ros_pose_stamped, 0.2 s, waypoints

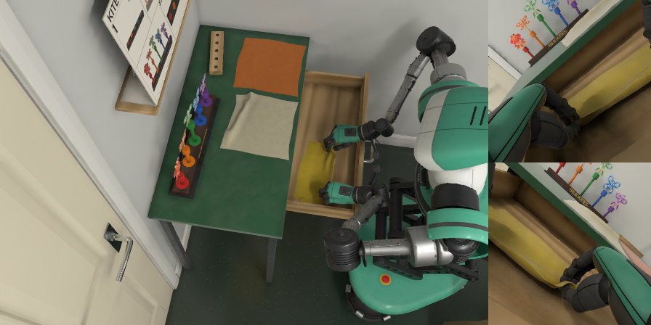R 396 -214 684, 35 3 -94, 93 8 35, 0, tips 17 40 122, 23 54 125, 6 53 124, -10 43 56, -22 42 51. L 397 -18 686, 35 -5 -94, -93 11 -35, 0, tips 17 -38 124, 24 -52 126, 7 -52 125, -10 -43 56, -22 -42 51. Base. Camera 542 682 2293, 9 -44 -89, -99 -17 -2
right_pose: {position: {x: 0.3960, y: -0.2139, z: 0.6838}, orientation: {x: 0.665, y: 0.726, z: 0.130, w: 0.121}}
right_gripper: {position: 0.0000}
right_thumb: {thumb_x: 0.0167, thumb_y: 0.0400, thumb_z: 0.1223}
right_index: {index_x: 0.0234, index_y: 0.0540, index_z: 0.1253}
right_middle: {middle_x: 0.0062, middle_y: 0.0528, middle_z: 0.1244}
right_ring: {ring_x: -0.0101, ring_y: 0.0429, ring_z: 0.0556}
right_little: {little_x: -0.0220, little_y: 0.0416, little_z: 0.0505}
left_pose: {position: {x: 0.3971, y: -0.0184, z: 0.6857}, orientation: {x: -0.654, y: 0.735, z: -0.135, w: 0.117}}
left_gripper: {position: 0.0000}
left_thumb: {thumb_x: 0.0167, thumb_y: -0.0380, thumb_z: 0.1237}
left_index: {index_x: 0.0239, index_y: -0.0525, index_z: 0.1261}
left_middle: {middle_x: 0.0072, middle_y: -0.0516, middle_z: 0.1254}
left_ring: {ring_x: -0.0100, ring_y: -0.0427, ring_z: 0.0559}
left_little: {little_x: -0.0219, little_y: -0.0420, little_z: 0.0510}
base: {forward: 0.0000, left: 0.0000, turn_left: 0.000}

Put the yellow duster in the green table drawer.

right_pose: {position: {x: 0.3945, y: -0.2140, z: 0.6831}, orientation: {x: 0.665, y: 0.725, z: 0.130, w: 0.120}}
right_thumb: {thumb_x: 0.0167, thumb_y: 0.0474, thumb_z: 0.1200}
right_index: {index_x: 0.0221, index_y: 0.0477, index_z: 0.1229}
right_middle: {middle_x: 0.0059, middle_y: 0.0481, middle_z: 0.1220}
right_ring: {ring_x: -0.0107, ring_y: 0.0424, ring_z: 0.0561}
right_little: {little_x: -0.0214, little_y: 0.0410, little_z: 0.0510}
left_pose: {position: {x: 0.3962, y: -0.0178, z: 0.6849}, orientation: {x: -0.654, y: 0.735, z: -0.135, w: 0.117}}
left_thumb: {thumb_x: 0.0164, thumb_y: -0.0506, thumb_z: 0.1194}
left_index: {index_x: 0.0222, index_y: -0.0441, index_z: 0.1228}
left_middle: {middle_x: 0.0061, middle_y: -0.0453, middle_z: 0.1220}
left_ring: {ring_x: -0.0105, ring_y: -0.0422, ring_z: 0.0564}
left_little: {little_x: -0.0213, little_y: -0.0412, little_z: 0.0512}
